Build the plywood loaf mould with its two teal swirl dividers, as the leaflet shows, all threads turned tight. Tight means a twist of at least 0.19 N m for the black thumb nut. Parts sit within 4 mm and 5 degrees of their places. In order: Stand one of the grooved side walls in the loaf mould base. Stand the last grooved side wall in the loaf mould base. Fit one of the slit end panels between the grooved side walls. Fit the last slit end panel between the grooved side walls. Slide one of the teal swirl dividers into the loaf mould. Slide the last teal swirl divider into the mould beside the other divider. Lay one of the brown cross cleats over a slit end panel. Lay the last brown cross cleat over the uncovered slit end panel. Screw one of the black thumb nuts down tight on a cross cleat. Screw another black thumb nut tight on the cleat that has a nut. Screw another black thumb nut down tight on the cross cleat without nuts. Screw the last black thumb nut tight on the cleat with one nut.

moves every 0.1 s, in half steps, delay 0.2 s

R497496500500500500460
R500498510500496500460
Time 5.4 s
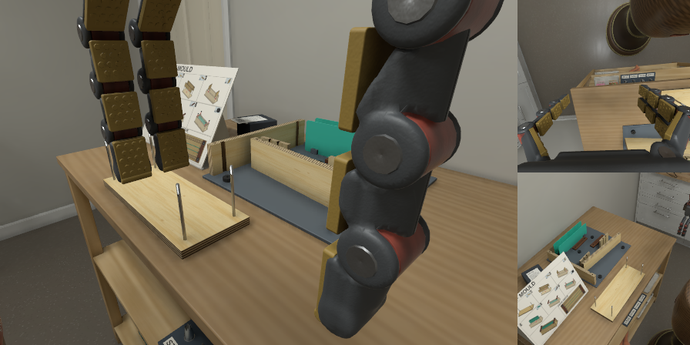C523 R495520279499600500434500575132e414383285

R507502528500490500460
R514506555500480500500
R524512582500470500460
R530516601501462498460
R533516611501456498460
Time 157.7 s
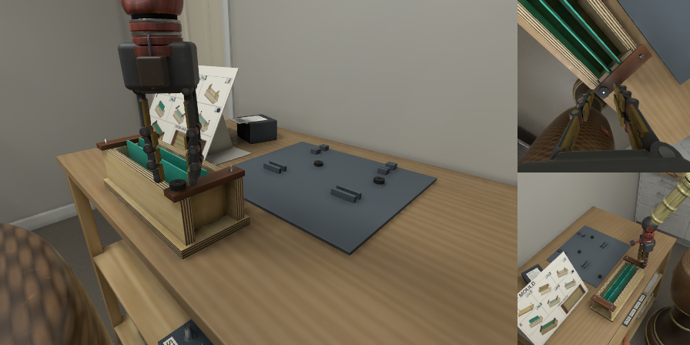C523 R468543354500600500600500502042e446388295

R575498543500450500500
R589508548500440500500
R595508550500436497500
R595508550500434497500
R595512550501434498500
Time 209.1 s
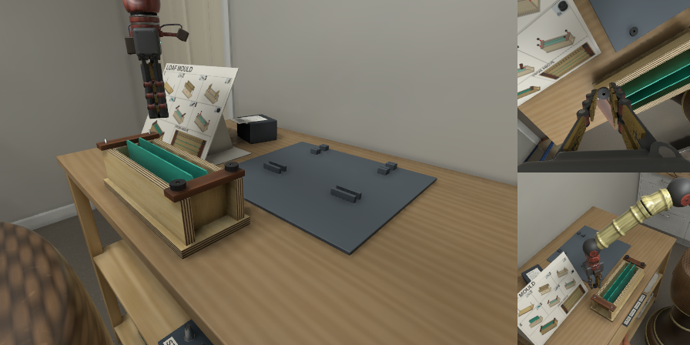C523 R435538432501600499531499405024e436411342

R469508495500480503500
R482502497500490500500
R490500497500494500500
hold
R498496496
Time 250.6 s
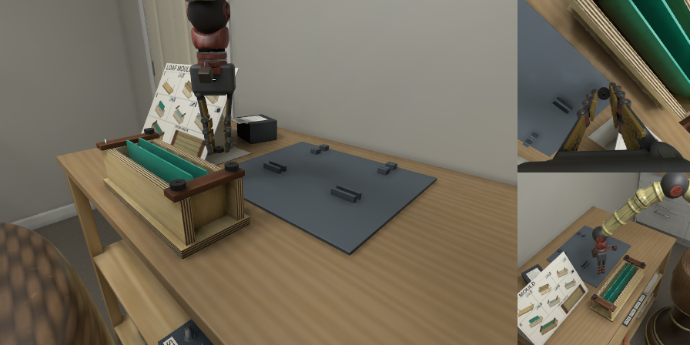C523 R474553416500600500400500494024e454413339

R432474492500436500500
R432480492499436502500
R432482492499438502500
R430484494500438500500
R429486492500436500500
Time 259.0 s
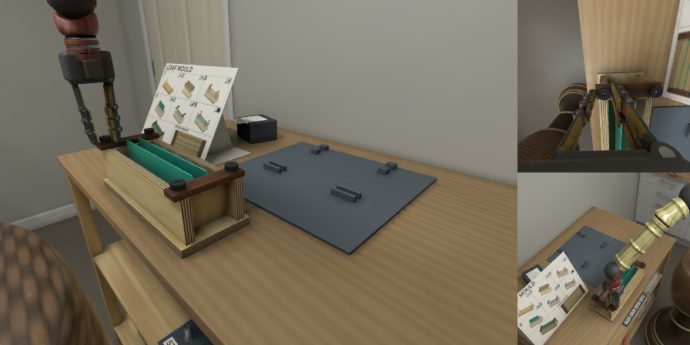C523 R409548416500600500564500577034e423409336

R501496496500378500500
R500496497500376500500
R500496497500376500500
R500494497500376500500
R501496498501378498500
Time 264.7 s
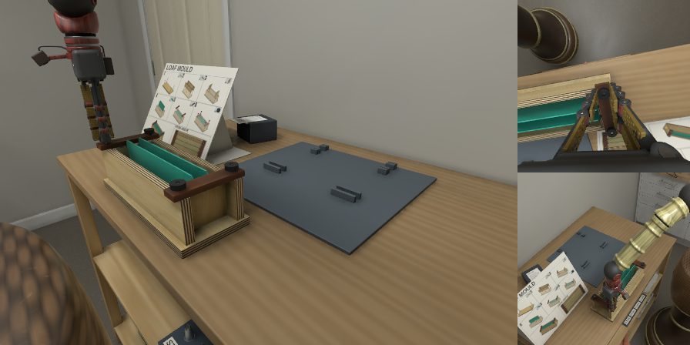C523 R409547416500600499452501587024e423409336

R501496498503624500500
R501496498502624501500
R501496498502622501500
R501496498501622498500
R500496497501596498500
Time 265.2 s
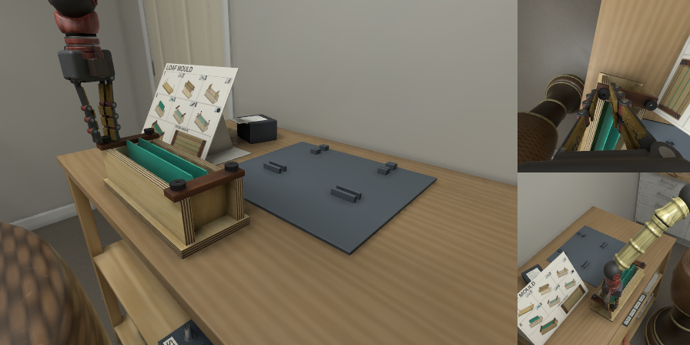C523 R409547416500600500558501581024e423409336

R500496497500550500500
hold
hold
R500496497500500500510
hold
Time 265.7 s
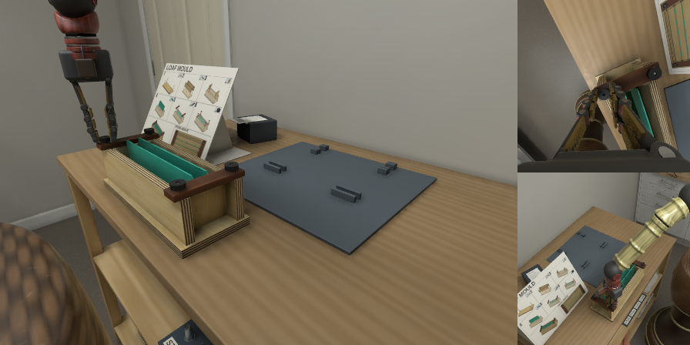C523 R409547416500600500592500538024e423409336

hold
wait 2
R501496496
R501496496501490498500
R501496496501450498500
R500496497500406500500
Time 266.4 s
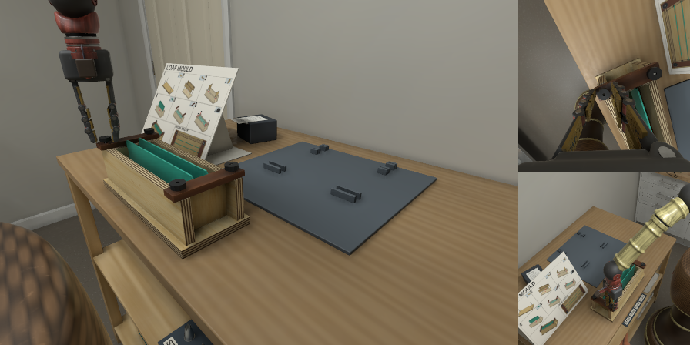C523 R409547416500600500592500538034e423409336

R500496497500382500500
R500498497500376500500
R500498497500376500500
R500496497500376500500
R500494497500376500500
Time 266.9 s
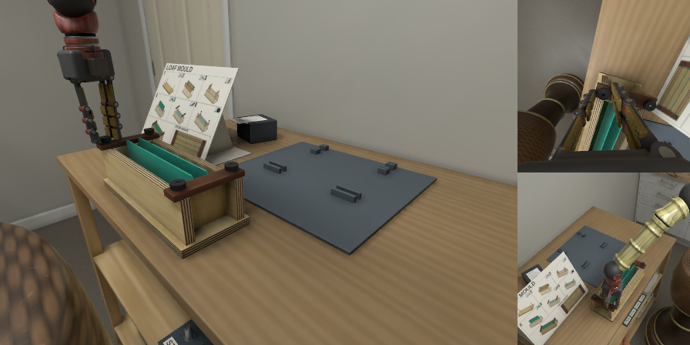C523 R409547416500600500537500593034e423409336

R501496496500376500500
R501496496500378500500
R500496497500378500500
R500496497501376498500
R500498497501376498500
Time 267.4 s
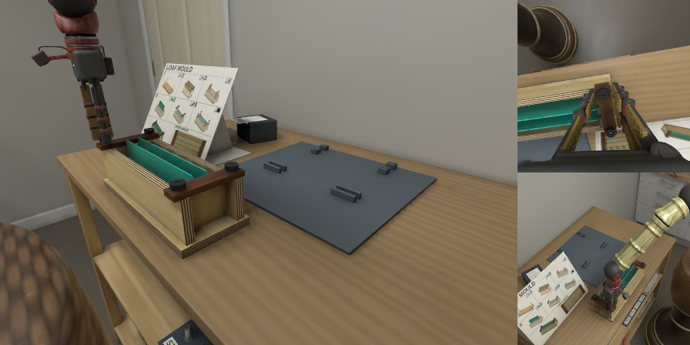C523 R409547416500600500432500573034e423409336

R500496497500376500500
R500496497500376500500
R502496497500378500500
R501498496501378498500
R500496497501376498500
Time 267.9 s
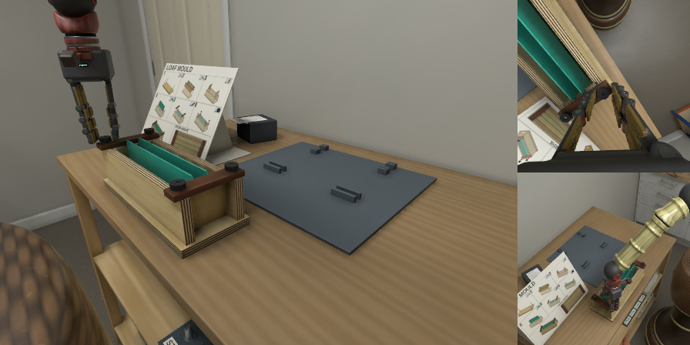C523 R409547416500600500405500470034e423409336

R500496497500376500500
R500496497500376500500
R500498497500376500500
R500496497501378498500
R500496497501378498500
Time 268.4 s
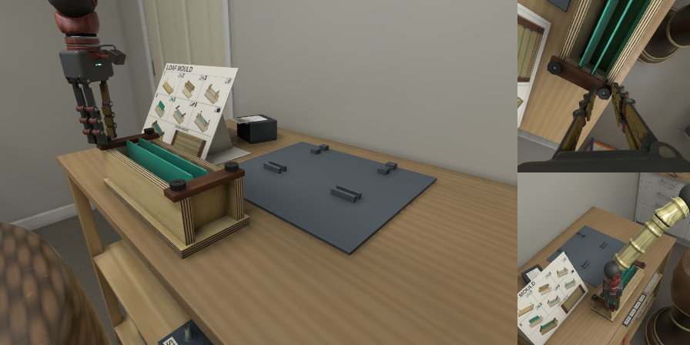C523 R409547416500600500486500401034e423409336

R500496497500376500500
R501496496500376500500
R500496497500376500500
R500496497500386500500
R500496497500428500500
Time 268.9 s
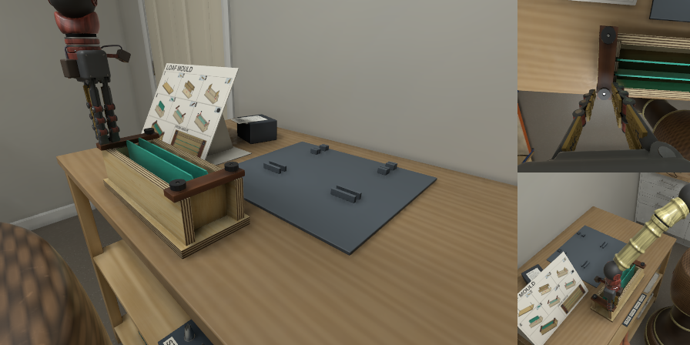C523 R409547416500600500583500445034e423409336

R501496496500472500500
hold
hold
R500496497503500500466
hold
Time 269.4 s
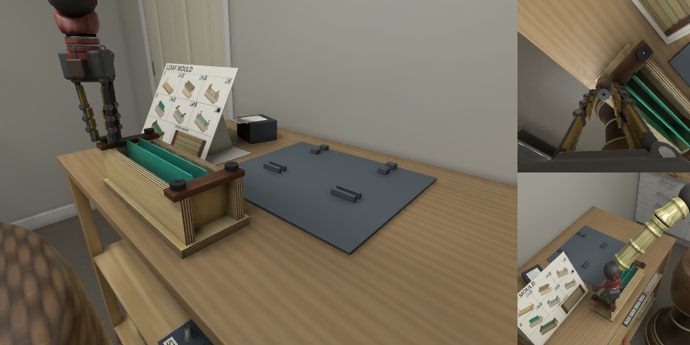C523 R409547416500600499600500497034e423409336

R500496497500500500500
hold
hold
hold
hold
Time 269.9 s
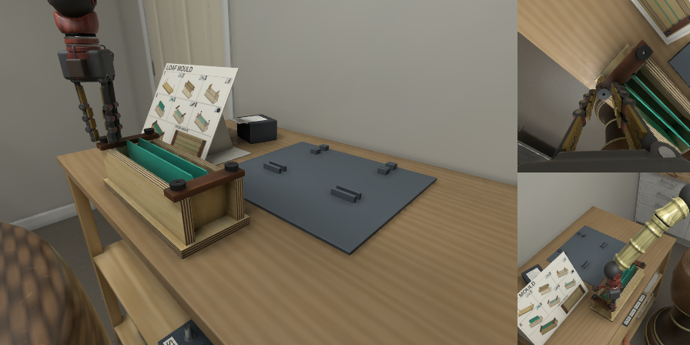C523 R409547416500600500600500497033e423409336

hold
R500496497500510500500
R501496496500550500500
R501496496500594500500
R501496496500618500500
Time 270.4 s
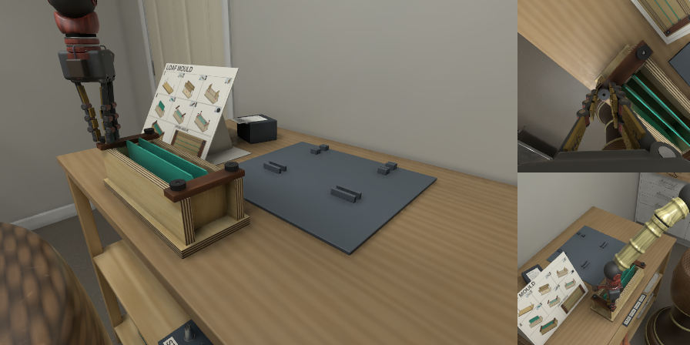C523 R409547416500600500600500494024e423409336

R500496497500624500500
R500496497500624500500
R498496496500624500500
R498496496500624500500
R498496496502624501500
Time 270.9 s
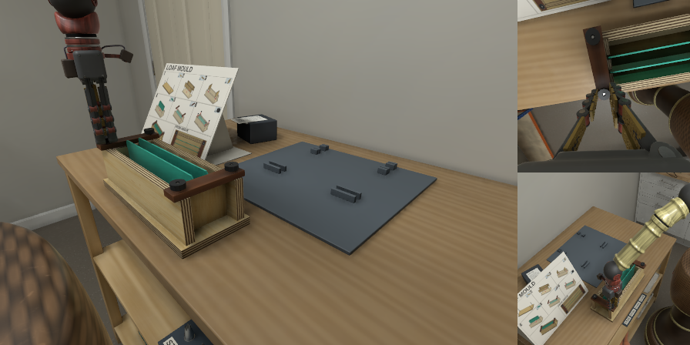C523 R409547416500600500549500413024e423409336

R498496496502622501500
R498496496502622501500
R498496496500624500500
R497496498500624500500
R498496499502624501500
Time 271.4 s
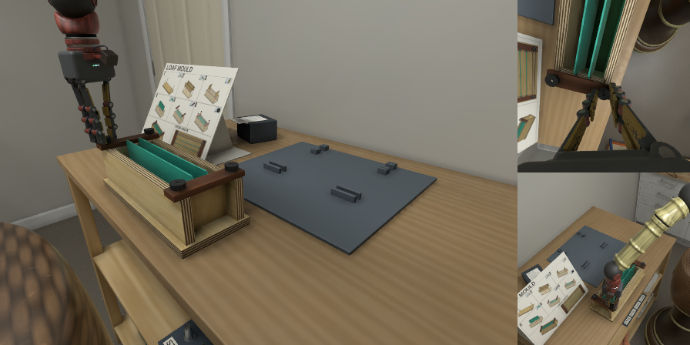C523 R409547416500600500443500418024e423409336

R498496499502624501500
R498496499502624501500
R498496499502624501500
R498496499502624501500
R498496499502624501500
